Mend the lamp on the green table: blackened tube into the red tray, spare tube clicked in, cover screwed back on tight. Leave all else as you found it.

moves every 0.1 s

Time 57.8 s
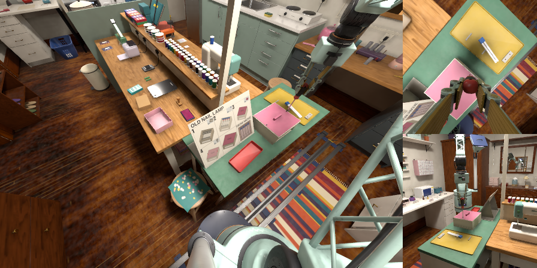C557 R644627403500600500596500472031e601480312

R499503499500457501500
R499503498500457501500
R499503499500457501500
R498503499499457500500
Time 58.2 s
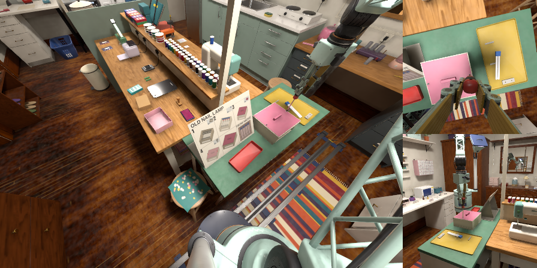C557 R643627402500600500594500533031e601480311

R499503499500457500500
R499503499500457500500
R500503498500457500500
R500503498499457500500
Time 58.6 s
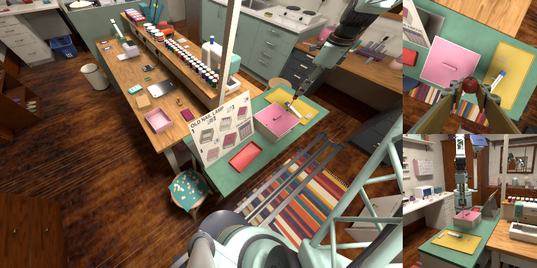C557 R643627402500600500558500582031e600480311

R500503498500457500500
R500503499500457500500
R500503499500457500500
R501503499500457500500
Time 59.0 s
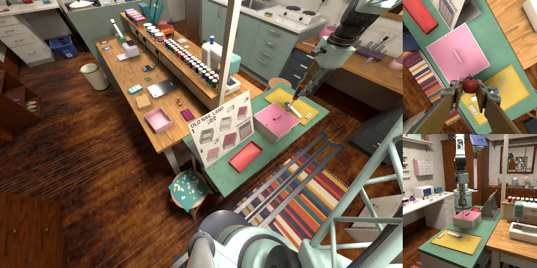C557 R643627402500600500499500600031e601480311

R501503498500456500500
R501503499500456500500
R501503499500457499500
R501503499500458499500
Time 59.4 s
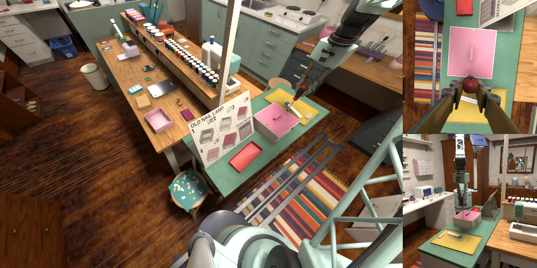C557 R643627401500600500441500581031e601480311

R501503499501469500500
R501503500500485500500
hold
hold
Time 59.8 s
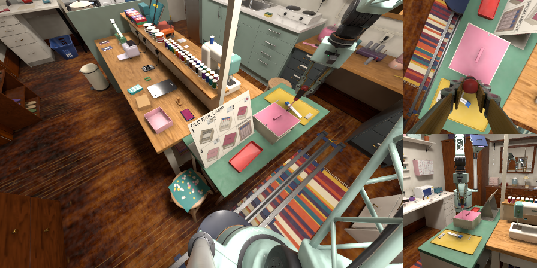C557 R644627401500600499421500561031e601480311

R500497500
R500491500500503500500
R500485500500516500500
R500483500500531500500
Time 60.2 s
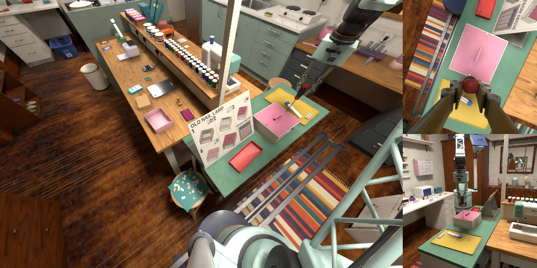C557 R643624401500600500427500568031e600478310

R499485500500539500500
R498486500500540500500
R496487499500539500500
R495488498500539500500
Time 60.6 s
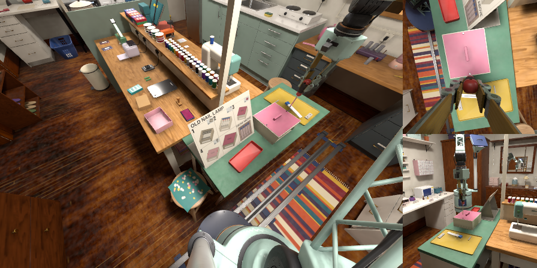C557 R643618401500600500476500597031e599476307

R494490497499538500500
R493492497499538500500
R492494496499539500500
R491495495500539500500
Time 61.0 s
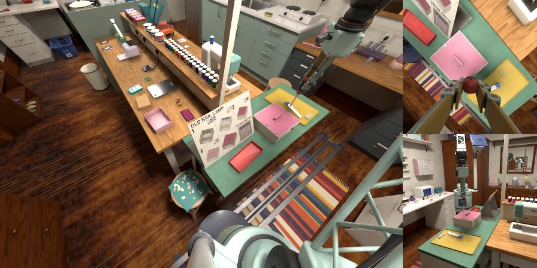C557 R640614399500600500532500595031e596474305

R490496494500538501500
R489497493500538501500
R488499492500539501500
R487499492499539500500
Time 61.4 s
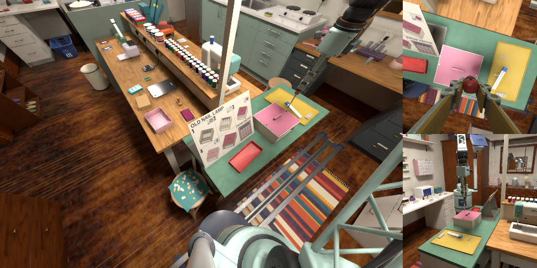C557 R635613396500600500578500563031e594471302

R487499491499538500500
R487499492499538500500
R488499491500538501500
R487500491500538501500
